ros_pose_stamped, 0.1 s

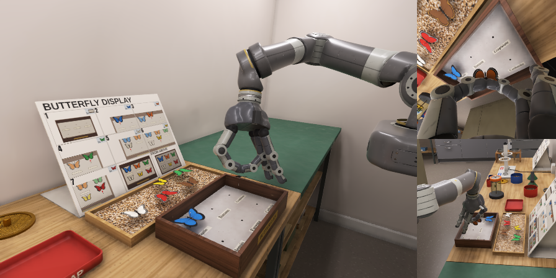R 414 294 915, -10 26 -96, -65 -75 -14, 0, tips 0 -10 157, 30 99 175, 0 7 160, -30 102 174. Base. Camera 132 819 1156, 57 -78 -26, -80 -60 5
pose: {position: {x: 0.4142, y: 0.2938, z: 0.9151}, orientation: {x: -0.931, y: 0.336, z: 0.090, w: 0.108}}
gripper: {position: 0.0000}
thumb: {thumb_x: 0.0000, thumb_y: -0.0105, thumb_z: 0.1574}
index: {index_x: 0.0303, index_y: 0.0988, index_z: 0.1752}
middle: {middle_x: 0.0000, middle_y: 0.0066, middle_z: 0.1597}
ring: {ring_x: -0.0303, ring_y: 0.1022, ring_z: 0.1739}
base: {forward: 0.0000, left: 0.0000, turn_left: 0.000}

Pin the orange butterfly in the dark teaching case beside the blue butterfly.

pose: {position: {x: 0.4057, y: 0.3067, z: 0.9210}, orientation: {x: -0.907, y: 0.401, z: 0.049, w: 0.120}}
thumb: {thumb_x: 0.0000, thumb_y: -0.0051, thumb_z: 0.1543}
index: {index_x: 0.0303, index_y: 0.0996, index_z: 0.1747}
middle: {middle_x: 0.0000, middle_y: -0.0026, middle_z: 0.1540}
ring: {ring_x: -0.0303, ring_y: 0.1089, ring_z: 0.1692}
base: {forward: 0.0001, left: 0.0000, turn_left: 0.000}
